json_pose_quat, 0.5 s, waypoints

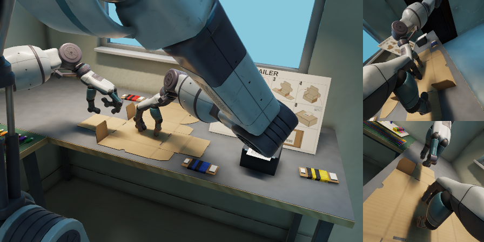R 591 6 23, 0 0 -100, 24 97 0, 51, tips 22 22 153, 30 95 155, 5 93 154. L 541 163 86, 3 -11 -99, -18 98 -11, 27, tips 24 -25 133, 25 -90 135, 8 -54 93. Base. Camera -349 -413 575, 86 26 -44, 31 -95 5
{"right": {"position": [0.591, 0.006, 0.023], "rotation": [0.002, -0.119, -0.993, -0.001], "gripper": 0.051, "thumb": [0.022, 0.022, 0.153], "index": [0.030, 0.095, 0.155], "middle": [0.005, 0.093, 0.154]}, "left": {"position": [0.541, 0.163, 0.086], "rotation": [0.010, -0.091, 0.994, -0.056], "gripper": 0.027, "thumb": [0.024, -0.025, 0.133], "index": [0.025, -0.090, 0.135], "middle": [0.008, -0.054, 0.093]}, "base": [0.000, 0.000, 0.000]}

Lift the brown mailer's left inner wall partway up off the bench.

{"right": {"position": [0.588, 0.005, 0.005], "rotation": [0.003, -0.119, -0.993, 0.001], "gripper": 0.055, "thumb": [0.025, 0.019, 0.154], "index": [0.030, 0.098, 0.156], "middle": [0.006, 0.094, 0.155]}, "left": {"position": [0.606, 0.266, 0.076], "rotation": [0.008, -0.091, 0.994, -0.053], "middle": [0.009, -0.055, 0.092]}}
